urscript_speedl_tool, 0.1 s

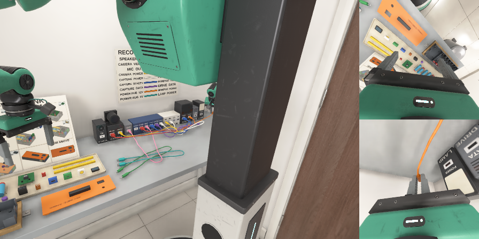R 260 480 1316, 14 87 48, -96 0 28, 10. L -423 335 508, 0 100 0, -36 0 -93, 110. Base. Camera 548, 2 39 92, 100 -5 0

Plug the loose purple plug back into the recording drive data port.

speedl(in_tool([-0.029, -0.040, 0.026, 0.22, 0.02, 0.39]), a=5) # right
rq_move(255) # right
speedl(in_tool([0.000, 0.000, 0.000, 0.00, 0.00, 0.00]), a=5) # left
rq_move(0) # left
set_base([0.000, 0.000, 0.00])
